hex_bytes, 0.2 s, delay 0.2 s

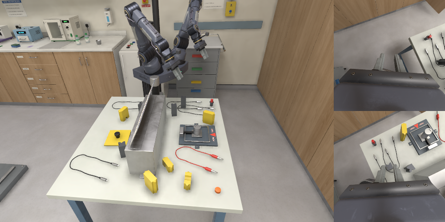R 64 527 1150, 48 84 -25, -47 1 -88, 23. L 282 512 1472, 46 84 -29, -55 0 -84, 28. Base. Camera 1574, -2 57 82, 100 4 0

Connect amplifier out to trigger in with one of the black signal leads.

8A19789698AD8036F9C9D7A2A42881873813724BEA800800800
